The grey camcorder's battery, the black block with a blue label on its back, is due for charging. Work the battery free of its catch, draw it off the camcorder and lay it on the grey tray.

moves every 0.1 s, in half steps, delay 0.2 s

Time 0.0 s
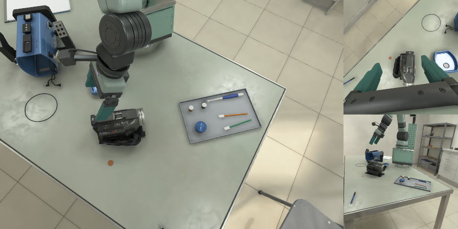C568 R456631310454587479461502592094e469527382

hold
R493506500497500499500
R482514497492498498500
R473522493481498495500
R471524489470496492500
R473524490467494487500
R476522491469494483500
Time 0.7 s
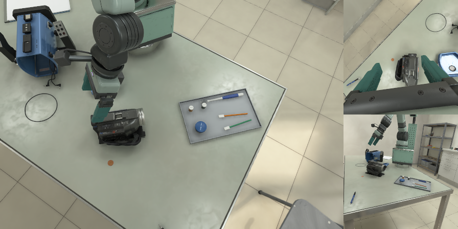C568 R452635309457585471461511591094e469527383

R476518491474494483500
R480516493478494482500
R484516496484496484500
R485516497487496485500
R485514495486496483500
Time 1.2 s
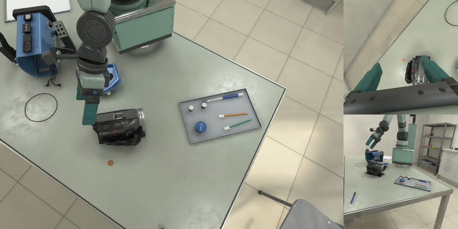C568 R446640307471581449459537583094e469526384

R485516495485496478500
R483516494486494476500
R483516494488494475500
R483516494491494475500e388524509
R484518496493494476500e375534516
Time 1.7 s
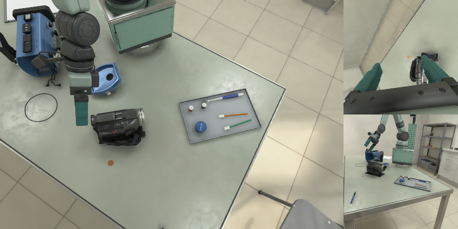C568 R442644306487578439464553577094e451527383

R482518497494494473500e356550527
R477520497497492467500e343568539
R476522498500490463490e351578546
R474524499503490461500e373582545
R477526500509490463478
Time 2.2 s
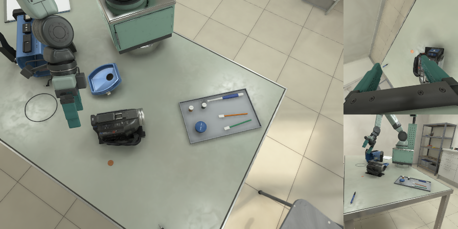C568 R437649305510576436475564573094e418538388

R478526501513490463500
R479528503517490465489e468540496
R480528505520490466500e494524473
R483528503523490468497e515512450
R481528504525490472500e524510438
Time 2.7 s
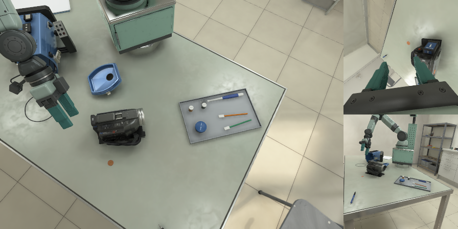C568 R432656305539574446489562578061e397554394

R482530505529488474500e530514428
R483530507530488476500e533522424
R486532508534490478500e534530423
R486532508536490482500e536538422
R489532509536488486500e537544424
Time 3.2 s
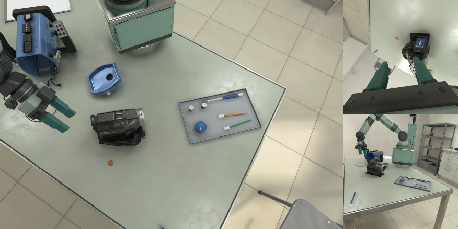C568 R427663307561573468494544590058e402558379

R492534509536488491500e540548424
R495536512537488493500e542552428
R500536512536490495500e541554435
R504534511531492498500e533548449
R509532508522492501500e525538463
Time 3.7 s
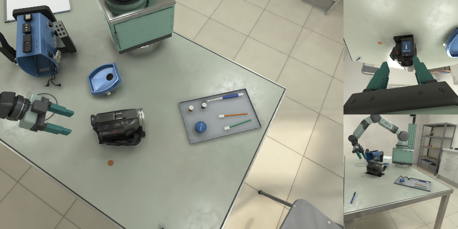C568 R425672309570571498488514598058e412569360

R508524507512496500500e518524476
R506514503504498500500
R501504502
hold
hold
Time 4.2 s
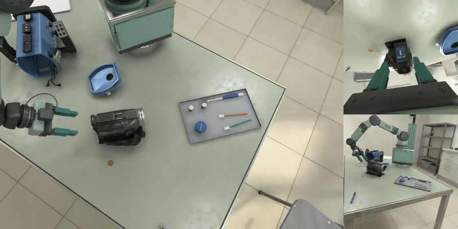C568 R426678311570570511484500599058e418578351

R510516501500498500500
R522534501500496500500
R535552505500494500500
R541560507500494500500
R543558507
R538546506
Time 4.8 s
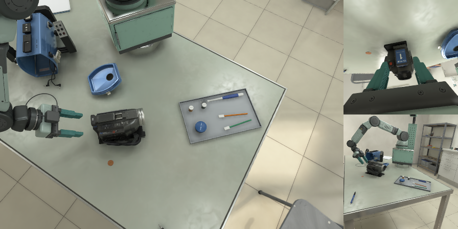C568 R430683311570571513482500598058e419581349

R526528506
R518518503500500500460
R507508500500500500460
R504504500500500500460
R502500499500500500462
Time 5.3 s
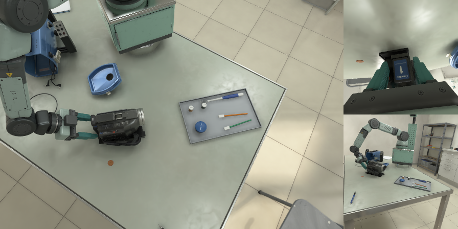C568 R438694313570570514480500598052e422586346

hold
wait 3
R500494500e496492505
R497486499e494488506
hold
R497492499500500500500
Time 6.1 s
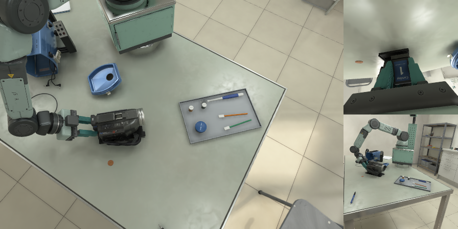C568 R439694313570570514480500598037e421586346

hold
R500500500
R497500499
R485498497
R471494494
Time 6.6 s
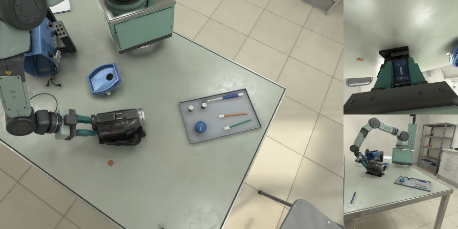C568 R438692313569571514480500598037e421585346

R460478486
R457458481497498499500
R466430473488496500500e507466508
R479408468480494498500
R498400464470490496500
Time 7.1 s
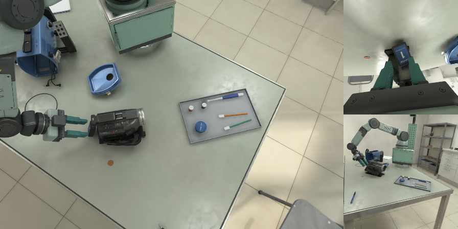C568 R430686310569571514479502598038e419585347

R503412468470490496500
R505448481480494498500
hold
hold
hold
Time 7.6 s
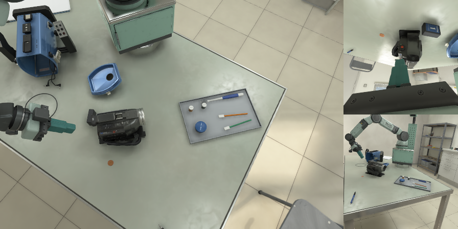C568 R429667303570571504473521594000e421571352

R497504511500502500540
R493510525503504501540
R487520542510512501540
R486528552516522500540
R484534560521530500540
R485538562522530499500
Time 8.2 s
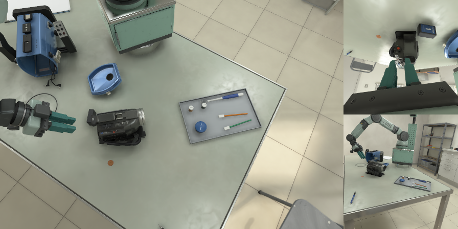C568 R428669307570571503477519595029e420570353

R489546557521528500500
R493558552517524502500
R503572537510514501500e477536497
R513580523
R519578510
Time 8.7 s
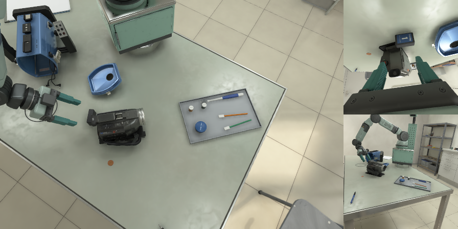C568 R425680322571571498502502600069e417571355

R518562503500500500500
R516546500
R511530499
R506514499
hold
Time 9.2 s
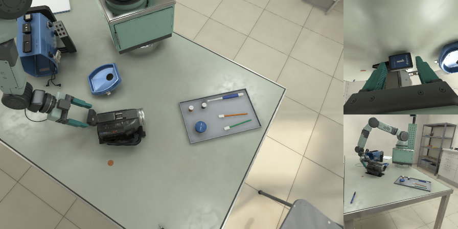C568 R429698325571571498504500600069e413583352

hold
R500500500500500500460
R500500500500500500460
R500500500500500500460
R500500500500500500460
R500500500500500500490
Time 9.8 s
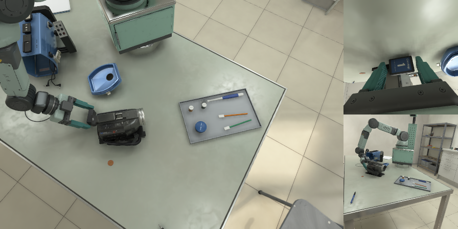C568 R430700325571571497504500600064e413584351

R500500500500500500490
R500500500500500500490
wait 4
R496482500
R489460501
R479430500496498500500
R474410499491494500500e500430532
R476398495479490500500
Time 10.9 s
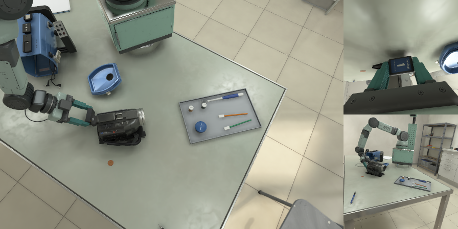C568 R429696325571571497504500600055e414581352

R486398492470484501500
R505406488465482504500
R520410482464482505500
R542424476465482506500
R559440471466480505500
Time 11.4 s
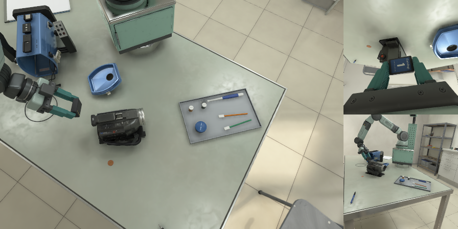C568 R425672324570571491493519598055e415562361

R574454469466480508500
R580466470466482508500
R585474472467482510500e524466518
R586482474467482510500
R588486477466482513500
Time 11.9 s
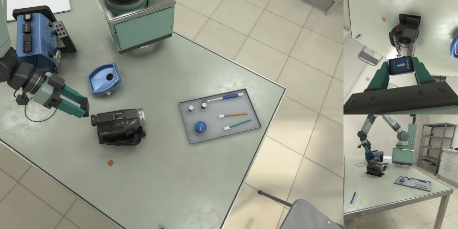C568 R440657316567571480475547585055e424548368

R590490481466482513500
R592494484467482514500
R590500488469482515500
R592504491468482516500
R591506494468482516500
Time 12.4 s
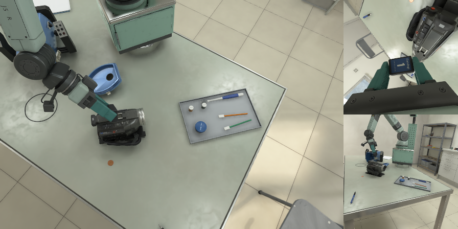C568 R463654311564571469457566562055e429542370

R591508499467482519500
R589510507470482520500
R591514515471480521500
R591518517471480521500
R585520520472482523500
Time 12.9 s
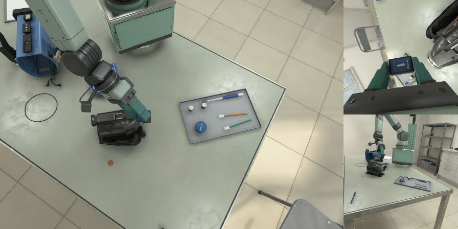C568 R487656310558571460438571535055e433543368

R579520526470482524500
R578522532471482526500
R578526536472482528500
R576528540474482527500
R576530544476482527500
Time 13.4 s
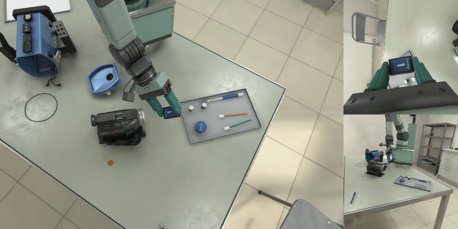C568 R508661316551571451421561506055e463541362

R572530546476482527500
R573530548477482529500e621526526
R570532550477482529500e626528543
R569534553480482530500e642532571
R568534551480482530500e650534601
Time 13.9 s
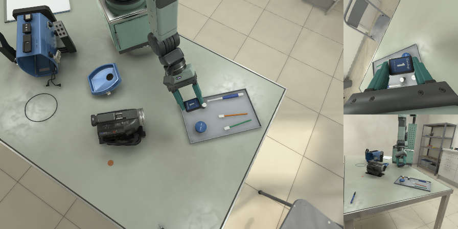C568 R527669327542571443410539481055e496546365

R573532551481480532500e647540628
R577534550483482531500e633548645
R578534548485484527500e614554651
R566528536491490517500e579550623
R551520524495494507500e549538585
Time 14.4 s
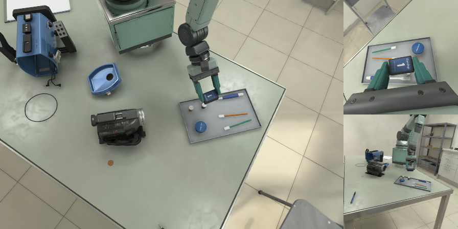C568 R545677339533571438408509462055e531555390

R529510511
hold
hold
hold
R519504496500502500500e509512520
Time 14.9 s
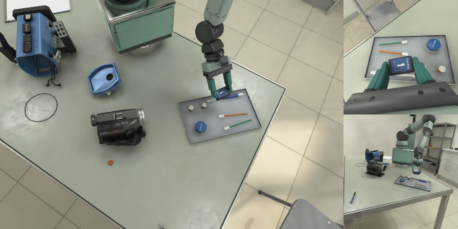C568 R556682345531571436410500457055e543563409

R540508493e519524537
R566518490500506500500e530544557
R577528486498510501500e534560559
R574546488498510501500e536574546
R555560492500506500500e531578526
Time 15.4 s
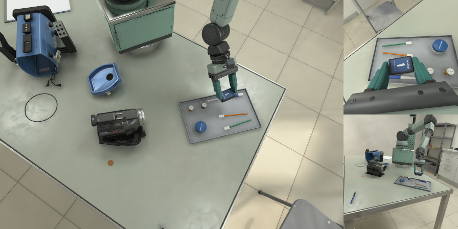C568 R563684343529571436409501459055e546568415

R530560497e523568508
R511550499e515550498
R503536501e509532495
R500524500e504520495
Re502508496
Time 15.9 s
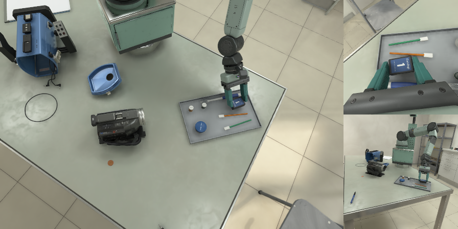C568 R575697341526571434407500464055e553585421

hold
hold
R497502499500500500513
hold
hold
hold
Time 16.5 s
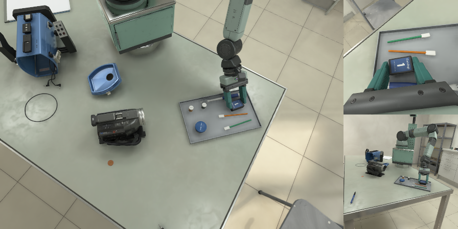C568 R575700341526571434407501463055e554587420

R501496502
R500484504
R497468511
R492442518
R490422527
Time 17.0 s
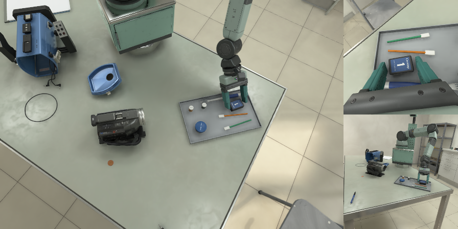C568 R575699342526571434407501463068e553587420

R488414532e470422540
R488418532e468426541
R491438524e472444532
R493460516e481466523
R497482506e491486512
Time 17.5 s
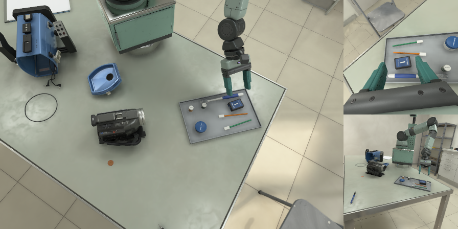C568 R572681348526571434407501463068e547570428

R499492503e497496506
Re501500502
hold
hold
hold
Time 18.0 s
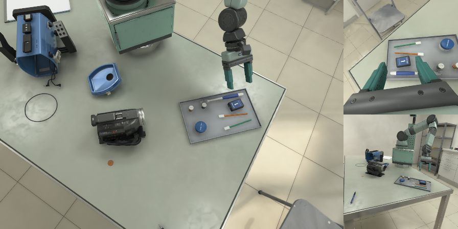C568 R571675350526571434407501463068e545565432

hold
hold
hold
hold
hold
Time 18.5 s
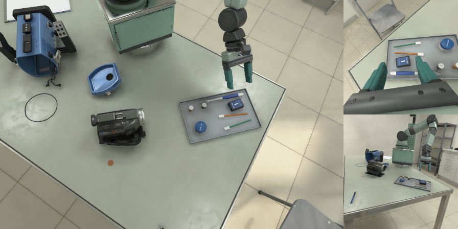C568 R571675350526571434407501463068e545565432

hold
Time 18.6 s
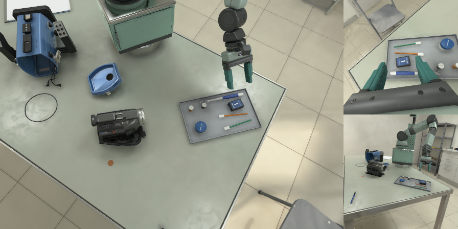C568 R571675350526571434407501463068e545565432

hold
hold
hold
hold
hold
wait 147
done
